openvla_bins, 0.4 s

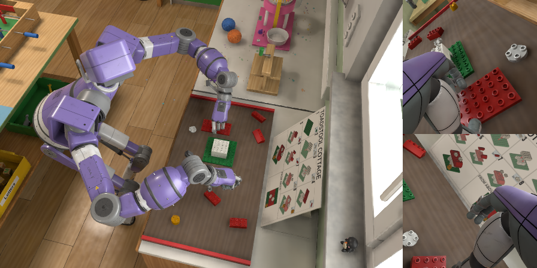R 74 188 1292, 0 58 82, 96 -22 16, 76, tips 15 1 124, 24 93 125, 7 92 125, -10 40 66. L 69 -33 1590, -1 61 79, 22 -77 59, 34, tips 16 -13 109, 16 -81 111, 6 -43 74, -10 -40 66. Base. Camera 1290, 0 -58 -81

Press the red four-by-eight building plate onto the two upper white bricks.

128 128 128 128 128 128 202 128 128 128 128 128 128 128 128 128 128 128 128 128 128 128 128 128 128 67 129 123 125 129 131 126 128 128 128 128 128 128 128 128 128
